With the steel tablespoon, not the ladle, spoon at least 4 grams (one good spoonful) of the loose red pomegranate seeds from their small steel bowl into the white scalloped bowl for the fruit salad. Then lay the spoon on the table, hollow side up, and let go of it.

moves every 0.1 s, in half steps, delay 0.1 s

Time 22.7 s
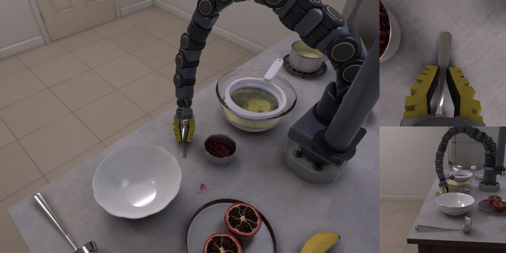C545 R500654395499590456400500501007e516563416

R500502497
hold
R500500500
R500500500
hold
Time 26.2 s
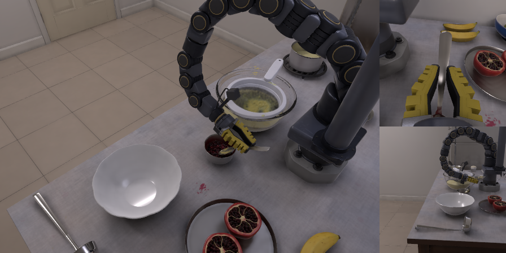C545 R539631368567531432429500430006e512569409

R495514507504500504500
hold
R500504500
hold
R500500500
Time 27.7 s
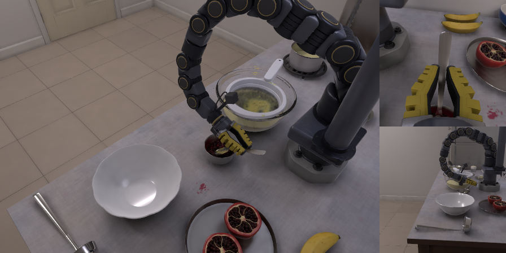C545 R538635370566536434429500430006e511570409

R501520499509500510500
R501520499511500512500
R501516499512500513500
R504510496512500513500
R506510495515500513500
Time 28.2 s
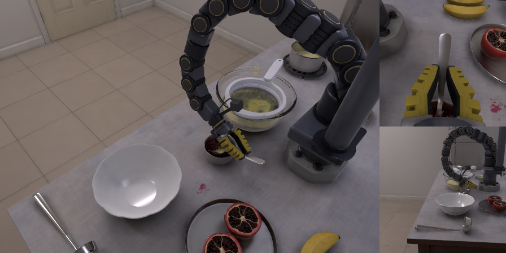C545 R538640369561549438429500430006e512568407

R507508493518500516500
R506508492520500522500
R509508492522500524500
R506506495526500525500
R507504493526500525500
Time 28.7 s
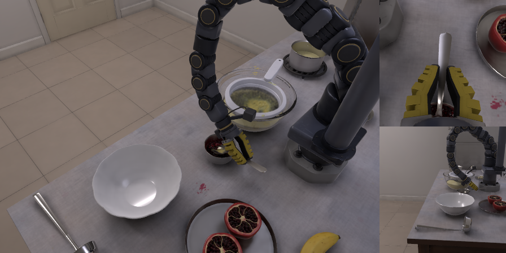C545 R540643368551569448429500430006e516561402

R505502493527500527500
R506496495526500525500
R506484497520500519500
R504476496515500516500
R503482497
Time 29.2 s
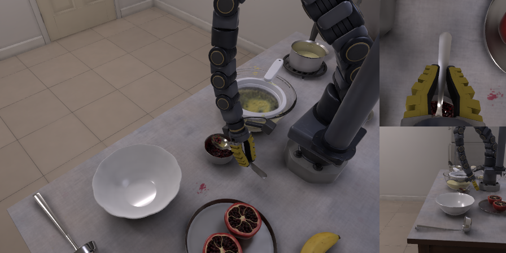C545 R542642366534588467429501430006e522550391

hold
R500500500
hold
hold
hold
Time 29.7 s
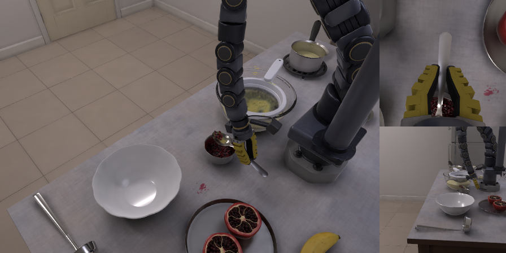C545 R542640366530590469429500430006e525547389

hold
R499496499
R495488494500502500500
R482478484499508499500
R470472473499512499500
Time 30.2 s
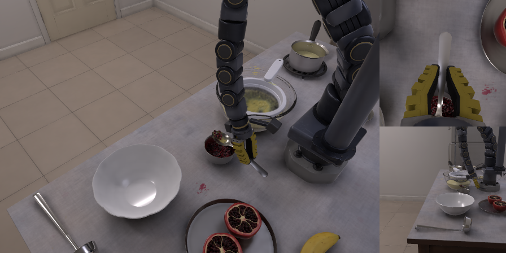C545 R541638365530590469428500431006e525546389

R454470458499514499500
R441470445499516499500
R432478441499520499500
R430484439499520499500
R429488440497518500500
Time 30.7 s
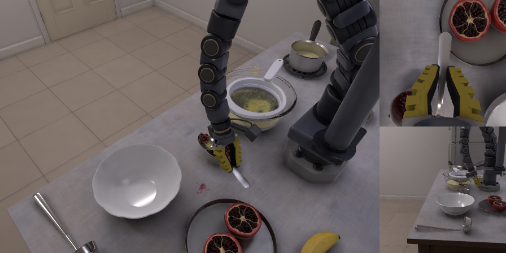C545 R526631351527589463418501443006e523539378

R429492440496518498500
R426494443496518498500
R429494443496518498500
R426494443496518498500
R424496444494516497500
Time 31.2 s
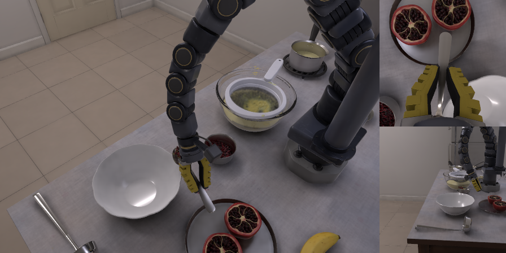C545 R506628336521587456410500457006e517541367

R424496444489516497500
R424494447483516494500
R428490455472514490500
R433484466462514489500
R453482484455512487500
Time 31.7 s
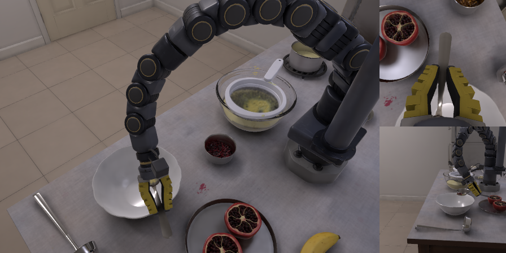C545 R486626322520577439405501470006e507549363

R470480500451508485500
R480478513450504487500
R486480521450502487500
R488482525450502487500
R490484528450502487500
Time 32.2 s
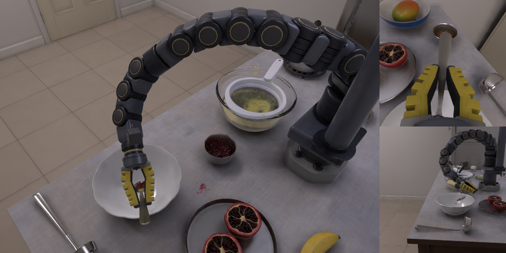C545 R479621324524539411403500474006e500565376

R490488531454500488500
R493492528461500490500
R494494520471500492500e493548522
R497496511483500494500e494530517
R497498506492500497500e497514508
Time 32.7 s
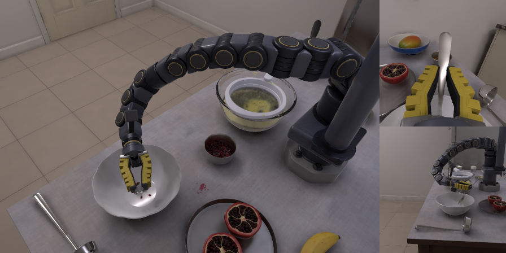C545 R477618331525503403403500475006e498583385

hold
hold
hold
hold
R503492500
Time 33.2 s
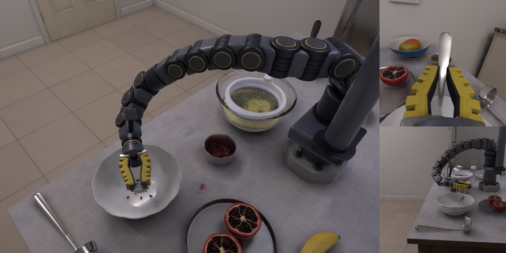C545 R477618331525501403403500475006e498584386

R507482502503498500500
R522464507507494502500
R542450513513490505500
R568452530514484506500
R593464545514478506500
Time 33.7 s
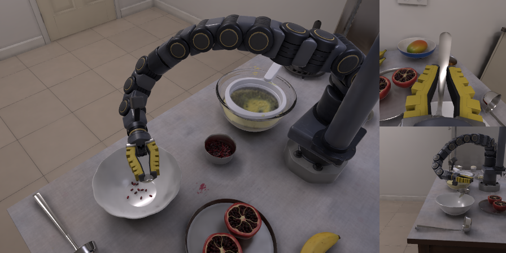C545 R484610333530508405405500470006e499573388

R604482554513474505500
R605496558510470505500
R604506562507466505500
R603510565507464505500
R600516568506460503500
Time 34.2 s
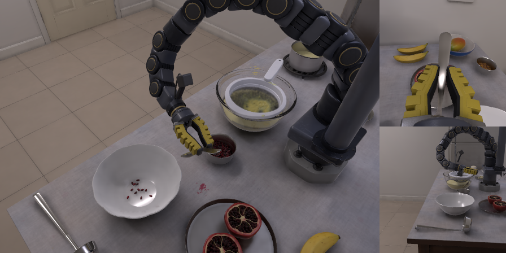C545 R512607348553518417416500446006e507557397

R599518569503456503500
R593524572501454504500
R588530572501452501500
R574536565500454500500
R554540553499460499500
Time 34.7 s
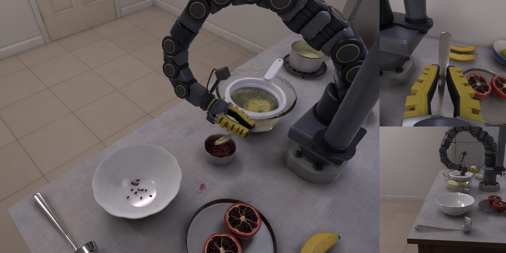C545 R538613366581522446444500417006e509556398

R532532535499472499500
R513520518499484499500
R503510506
hold
hold
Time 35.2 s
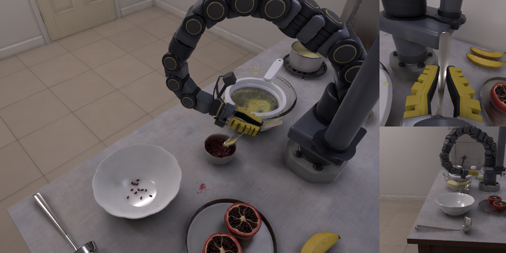C545 R544619373590520461460499408006e507562394

hold
R500522497504498499500
R502544496506496497500
R500544497
R500534500
R496524501
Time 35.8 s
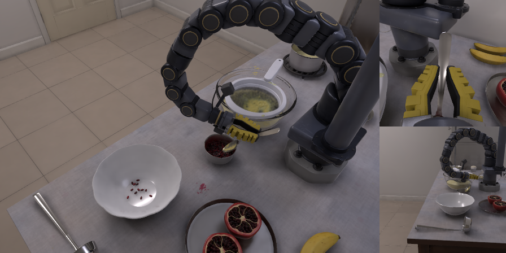C545 R544626372591520463462502408006e505569393

R490516504501500501500
R488514505503500503500
R490516504503500506500
R494518503502500509500
R496516501504500510500
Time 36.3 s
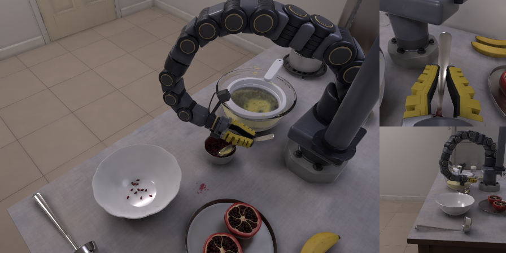C545 R541632373590523463462502408006e503573393

R497510503
hold
hold
hold
hold
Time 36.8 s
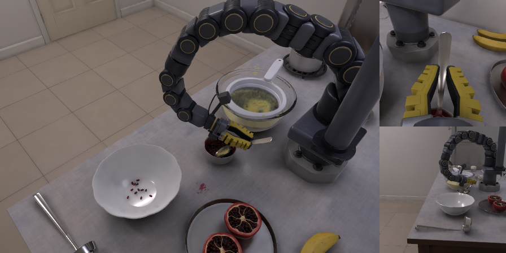C545 R541634374589527463461502408006e503573393

hold
hold
hold
hold
hold
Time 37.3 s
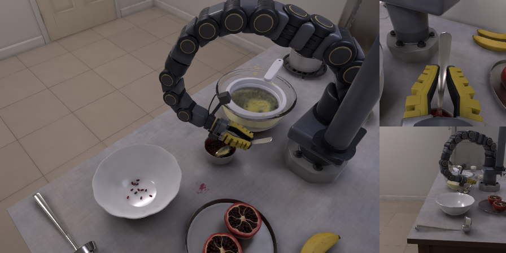C545 R541634374589527463461502408006e503573393

R499508499503500506500
R497516500505500512500
R500520500506500516500
R503522500508500517500
R501522499508498517500
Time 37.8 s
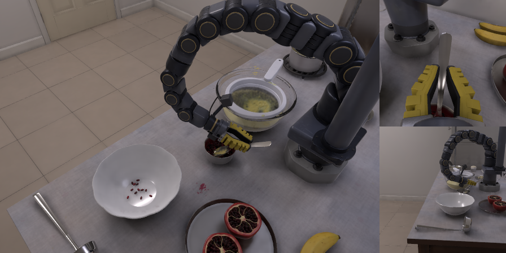C545 R541637373587535464461503408006e504572393

R501518499506498516500
R503514500505500514500
R503512500506500516500
R506510497508500520500
R510508496510500523500
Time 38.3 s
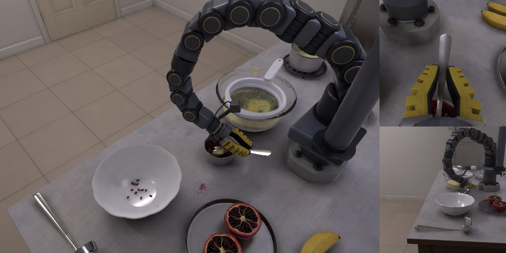C545 R541642373580550468461503408006e506569390

R510508496512500527500e522464474
R509506495513500529500
R510506496513500532500
R510504496514500533500
R509502495514500533500
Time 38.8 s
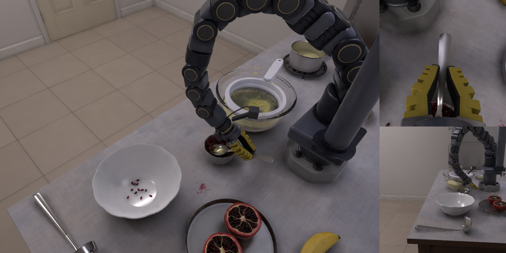C545 R544644372565572474461503408006e512559384

R509494495514500533500
R510484496512500527500
R509476498508500520500
R506482497504500510500
hold
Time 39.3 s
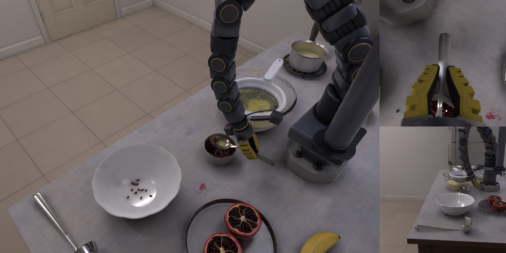C545 R546641371543589484460503409006e522548380

hold
hold
hold
hold
hold
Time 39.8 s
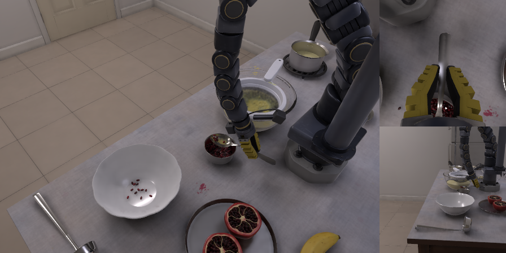C545 R546640371542589484459503409006e522547379

hold
hold
hold
hold
R497496497500502500500
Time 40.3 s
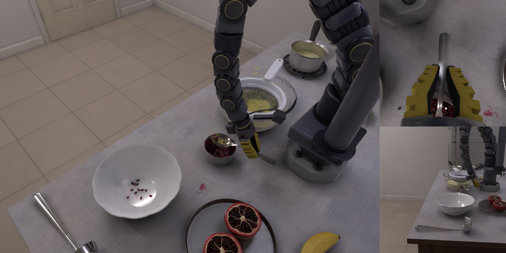C545 R546640371542589484459503409006e522547379

R495490494497504500500
R488482484496510498500
R478476474496516498500
R465472459494522497500
R451472444494528497500
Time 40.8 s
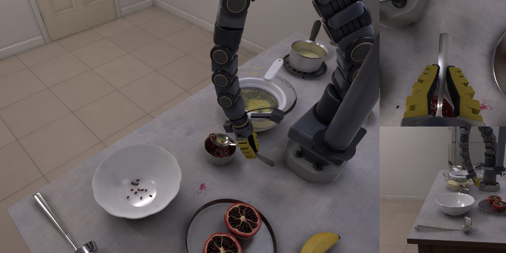C545 R544637368541589479453501412006e523544379

R442476440496530498500
R440482438497530497500
R437488441497530497500
R436490442497530500500
R434492443497530500500
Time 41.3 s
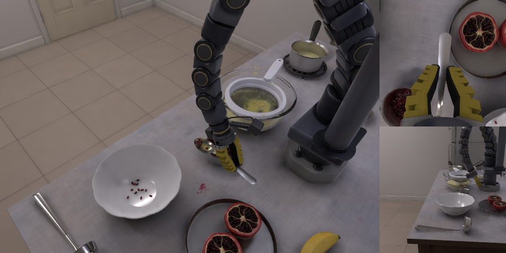C545 R528631352536586465431500427006e521540373

R432494443499530499500
R431494446499530499500
R429494446497528500500
R429496449496528498500
R427496450494528497500
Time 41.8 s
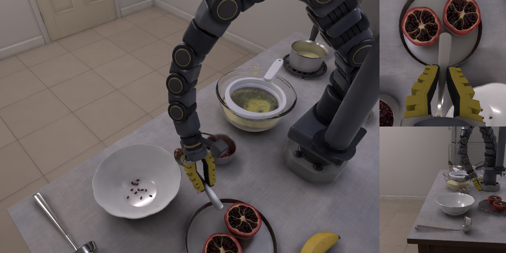C545 R510629337526585455414499449006e516542366

R428496452492526497500
R427496453490526498500
R423494457486526497500
R425492460478526493500
R436488472468524492500
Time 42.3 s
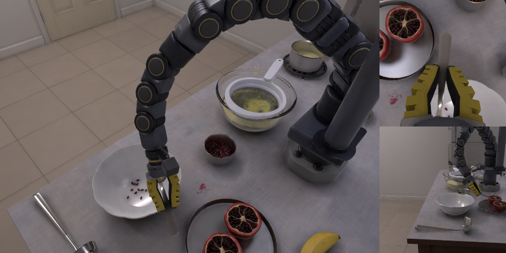C545 R489627324517580442404499472006e508548363

R450484484459520491500
R465482497454514494500
R478480509451508494500
R485478516451506494500
R491482522451504494500
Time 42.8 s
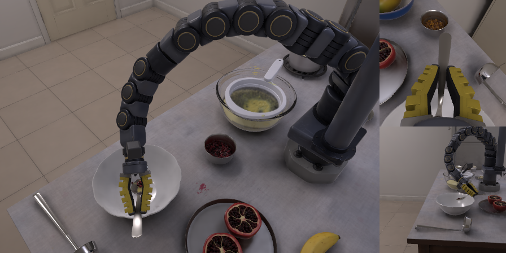C545 R477623321510551415401499487006e502561374

R493484525451502494500
R495484527454502494500
R496488528458500495500
R496492525463500496500
R498498518473500497500
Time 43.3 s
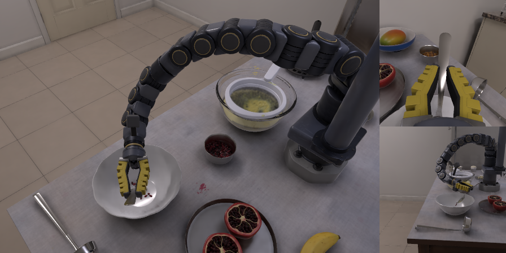C545 R475619328510510401401499490006e500577385

R498498513485500498500
R500500506493500498500
hold
hold
hold
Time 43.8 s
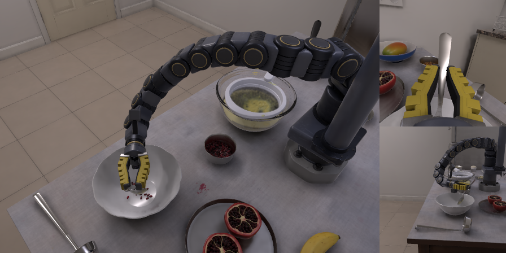C545 R475618331510496401400499490006e500584387

hold
R503492500
R507482502503498500500
R520464506507496502500
R536448513510494502500
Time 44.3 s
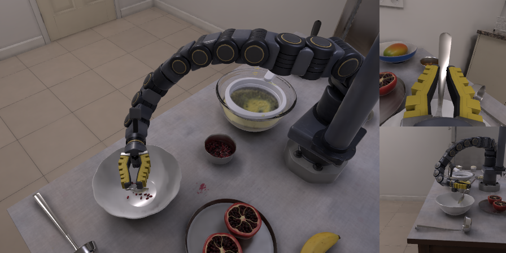C545 R476616331510496401401499490006e500582388

R562448530513488502500
R586458546511482503500
R598476556508480503500
R601490562507478502500
R601500565504474502500
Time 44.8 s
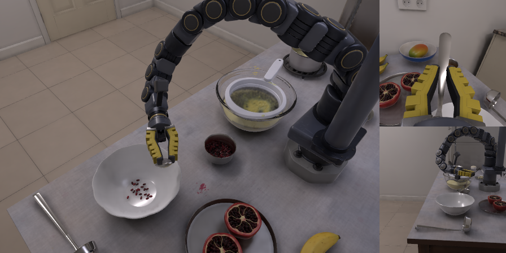C545 R494605340522506403402498478006e508563399

R600506568503472500500
R599512569501468499500
R598516568500466500500
R593524569499464501500
R591528569497462500500
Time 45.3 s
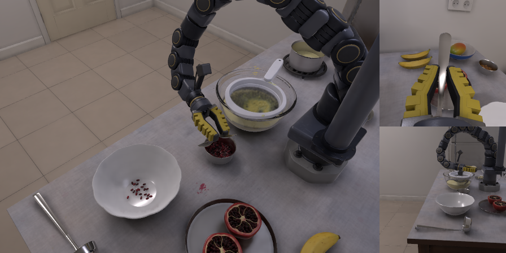C545 R521607357546509412411499454006e514559411

R575536561497462497500
R556542549496468496500
R534534531497478497500
R514520515499488499500
R504510504
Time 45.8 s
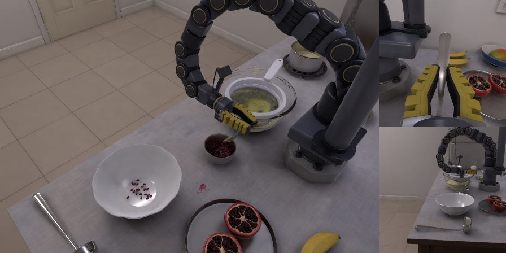C545 R539616371570506429429499430006e512567413

hold
hold
hold
R500520497500496497500
R500542494503492494500
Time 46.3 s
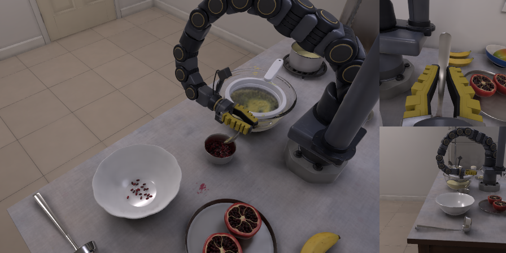C545 R539618372572505430430499428006e511568412

R502546496
R500538500
R496528504
R491518505
R493516507503500503500
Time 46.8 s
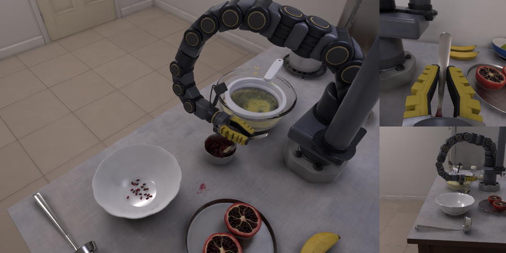C545 R539628372574505433433502426006e508578410

R494516505505500506500
R496516504508500509500
R497514503509500510500
R499514501509500510500
R499514501511500512500
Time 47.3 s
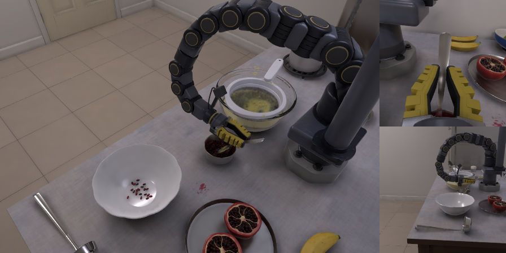C545 R538632373573514433432502426006e508579410

R500512500511500512500
R500510500509500510500
R499510501508500509500
R499510501508500509500
R499512501509500510500
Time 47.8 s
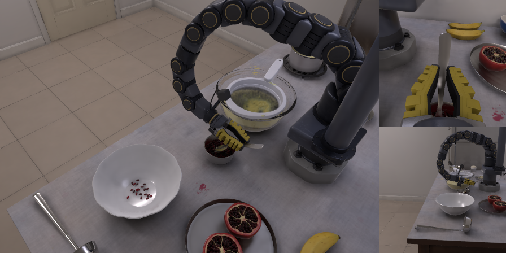C545 R537635373571526435432502426006e509575409

R500514500511500512500
R506518497514500515500
R507522493516500518500
R509520492518500519500
R510518491519500521500
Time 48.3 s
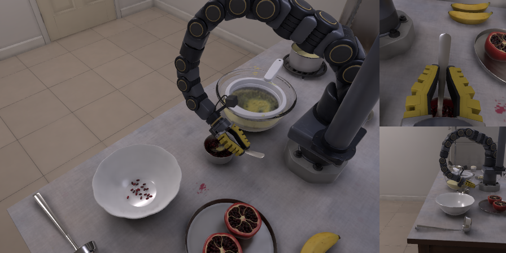C545 R538640372566544440432502427006e510571407

R510516491519500521500
R509512492519500521500
R509508492522500524500
R510508491524500526500
R507506493526500528500
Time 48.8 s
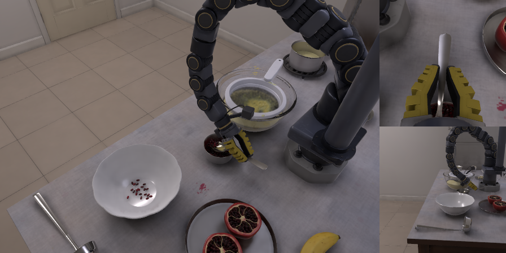C545 R541644370555567450432502427006e514563401

R507504493524500526500
R506498495523500525500
R506490495522500524500
R507482493519500521500
R507476493515500516500
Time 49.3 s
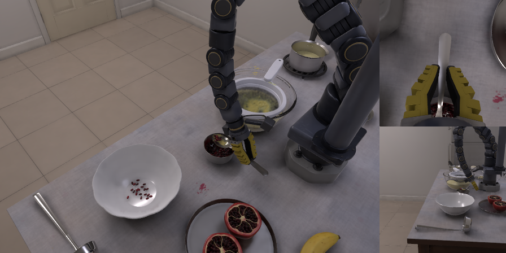C545 R543643368537587467431502428006e521552392

R507482496
hold
hold
hold
hold
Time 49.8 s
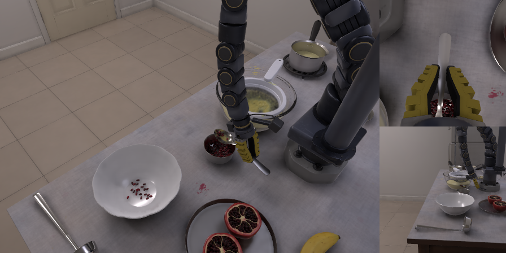C545 R544640367532590471431502428006e525547388

hold
hold
hold
R497496497
R495490494500502500500
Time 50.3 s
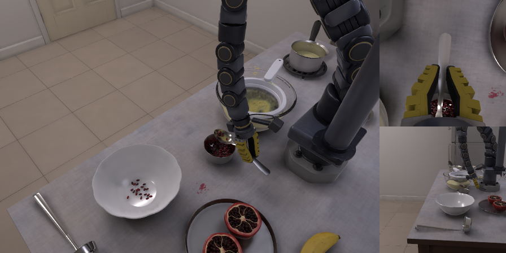C545 R544640367533590471431502428006e524547388

R488482487497506500500
R477474478496508498500
R461470463494512497500
R447470451494516497500
R439476445496518498500
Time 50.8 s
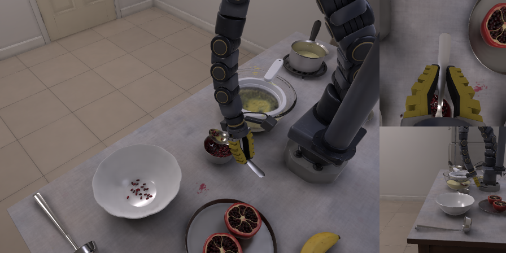C545 R537634361531589466425501434006e525542385

R436482442499518499500
R436488442499518499500
R432490443496518498500
R433494445496516498500
R433494445496516498500
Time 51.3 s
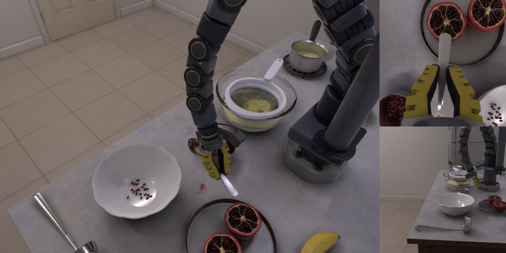C545 R519629345527587459415501447006e520540373

R431494446496516498500
R430494445496516498500
R429496446494516497500
R430496448492514497500
R430494450485514495500
